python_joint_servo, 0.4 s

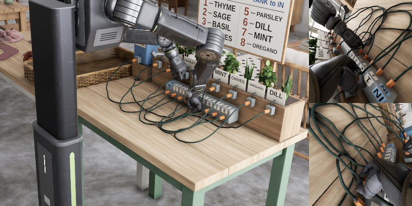R joints 67 32 -117 79 67 -22 -30, 505 -137 26, 30 -27 -91, 7 96 -26, 0, tips 14 33 90, 16 46 91, 6 38 53, -8 37 47, -18 35 43. L joints 44 20 -61 79 51 -62 -51, 544 38 117, 31 24 -92, -1 97 25, 0, tips 15 -32 90, 16 -46 91, 6 -38 53, -8 -37 46, -19 -36 43. Torso joints 893. Base. Camera -812 -1364 826, 60 69 -39, 76 -64 4
right.servo_j([1.168, 0.553, -2.035, 1.373, 1.164, -0.391, -0.528])
right.gripper.move(0.000)
right.move_thumb(0.014, 0.033, 0.090)
right.move_index(0.016, 0.046, 0.091)
right.move_middle(0.006, 0.038, 0.053)
right.move_ring(-0.008, 0.037, 0.047)
right.move_little(-0.018, 0.035, 0.043)
left.servo_j([0.776, 0.345, -1.067, 1.371, 0.898, -1.085, -0.893])
left.gripper.move(0.000)
left.move_thumb(0.015, -0.032, 0.090)
left.move_index(0.016, -0.046, 0.091)
left.move_middle(0.006, -0.038, 0.053)
left.move_ring(-0.008, -0.037, 0.046)
left.move_little(-0.019, -0.036, 0.043)
torso.move(0.893)
base.move(0.000, 0.000, 0.000)

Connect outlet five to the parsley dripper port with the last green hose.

right.servo_j([1.122, 0.582, -1.987, 1.401, 0.912, -0.342, -0.478])
right.move_thumb(0.018, 0.054, 0.075)
right.move_index(0.021, 0.026, 0.075)
right.move_middle(0.006, 0.037, 0.053)
left.servo_j([0.795, 0.328, -1.062, 1.326, 0.922, -1.083, -0.931])
left.move_thumb(0.019, -0.054, 0.074)
left.move_index(0.021, -0.026, 0.075)
left.move_middle(0.006, -0.038, 0.052)
left.move_ring(-0.009, -0.036, 0.047)
left.move_little(-0.018, -0.035, 0.042)
